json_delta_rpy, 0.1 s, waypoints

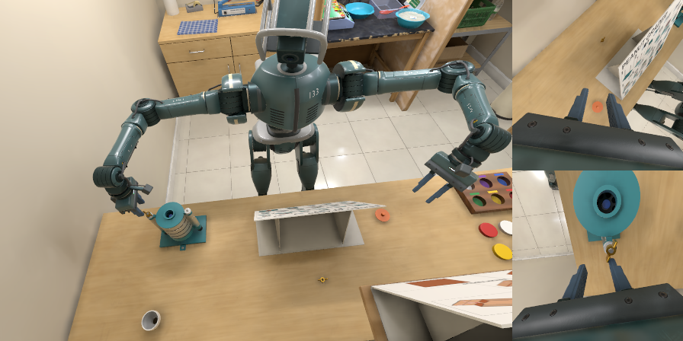R 358 -595 208, 0 -1 -100, 99 11 -1, 40. L 485 323 320, 22 -43 -87, -88 -47 1, 34. Base. Camera 783 -173 983, -56 1 -83, 10 99 -6

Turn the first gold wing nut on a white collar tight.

{"right": {"position": {"x": 0.3, "y": 1.1, "z": 0.0}, "rotation": {"roll": -0.1, "pitch": 0.1, "yaw": -0.3}}, "left": {"position": {"x": 0.0, "y": 0.0, "z": 0.1}, "rotation": {"roll": -0.5, "pitch": -0.3, "yaw": 0.0}}, "base": {"forward": -0.1, "left": 0.0, "turn_left": 0.0}}
